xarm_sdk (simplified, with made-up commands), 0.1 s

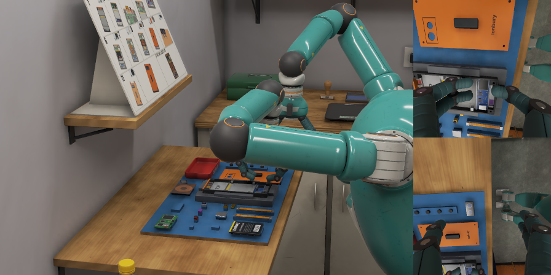R 324 -146 986, 0 1 -100, -100 0 0, 126, tips 0 -75 146, 12 74 147, -12 74 147. L 378 27 947, 9 0 -100, -100 0 -9, 28, tips 0 23 129, 12 -22 131, -12 -22 131. Base. Camera 89 1681 1602, 24 -92 -30, -97 -25 -2
right.set_servo_cartesian([324.1, -146.4, 985.7, 180.0, 0.8, -89.8])
right.set_gripper_position(850)
right.move_thumb(0.0, -74.9, 145.6)
right.move_index(11.5, 73.7, 146.7)
right.move_middle(-11.5, 73.7, 146.7)
left.set_servo_cartesian([378.5, 27.3, 947.1, -174.7, 0.2, -90.0])
left.set_gripper_position(187)
left.move_thumb(0.0, 22.9, 129.3)
left.move_index(11.5, -22.0, 130.6)
left.move_middle(-11.5, -21.8, 130.6)
base.move(0.0, 0.0, 0.0)

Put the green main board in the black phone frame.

right.move_index(11.5, 73.6, 146.8)
right.move_middle(-11.5, 73.6, 146.8)
left.set_servo_cartesian([383.6, 34.1, 955.1, -174.8, 0.2, -90.0])
left.set_gripper_position(258)
left.move_thumb(0.0, 30.9, 129.3)
left.move_index(11.5, -29.0, 130.6)
left.move_middle(-11.5, -29.8, 130.6)
